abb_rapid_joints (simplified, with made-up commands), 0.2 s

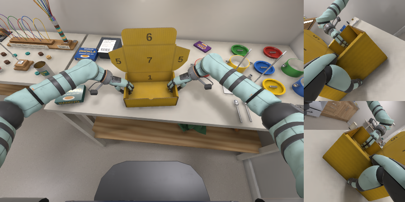R joints 50 39 -43 74 119 -78 -44, 513 -116 17, 0 14 -99, -1 99 14, 6, tips 12 38 103, 17 56 104, 4 57 104. L joints 51 47 -54 81 122 -61 -45, 501 125 14, 1 -17 -99, -10 98 -17, 6, tips 13 -33 103, 17 -51 104, 3 -53 104. Torso joints 259. Base. Head 0 52. Camera 118 0 551, 53 0 -85, 0 -100 0
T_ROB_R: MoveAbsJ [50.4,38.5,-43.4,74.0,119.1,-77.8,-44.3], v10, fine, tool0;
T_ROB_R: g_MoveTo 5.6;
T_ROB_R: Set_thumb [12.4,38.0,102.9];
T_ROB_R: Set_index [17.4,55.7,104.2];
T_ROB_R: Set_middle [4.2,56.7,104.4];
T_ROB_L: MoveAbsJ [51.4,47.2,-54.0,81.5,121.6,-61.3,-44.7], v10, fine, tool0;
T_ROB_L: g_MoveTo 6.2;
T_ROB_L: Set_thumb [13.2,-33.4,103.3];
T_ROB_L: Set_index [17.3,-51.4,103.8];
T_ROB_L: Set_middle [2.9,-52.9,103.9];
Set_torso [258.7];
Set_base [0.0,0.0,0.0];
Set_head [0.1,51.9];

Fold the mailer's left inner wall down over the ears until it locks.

T_ROB_R: MoveAbsJ [49.9,38.9,-43.3,74.9,118.2,-76.7,-43.5], v20, fine, tool0;
T_ROB_R: g_MoveTo 7.2;
T_ROB_R: Set_thumb [12.0,37.3,102.7];
T_ROB_R: Set_index [17.3,56.5,104.2];
T_ROB_R: Set_middle [4.2,57.5,104.4];
T_ROB_L: MoveAbsJ [52.2,47.2,-54.9,81.9,120.7,-61.8,-43.3], v20, fine, tool0;
T_ROB_L: g_MoveTo 8.3;
T_ROB_L: Set_thumb [13.2,-31.4,103.3];
T_ROB_L: Set_index [17.3,-51.8,103.7];
T_ROB_L: Set_middle [2.9,-53.9,103.8];
Set_base [0.0,-0.1,0.0];
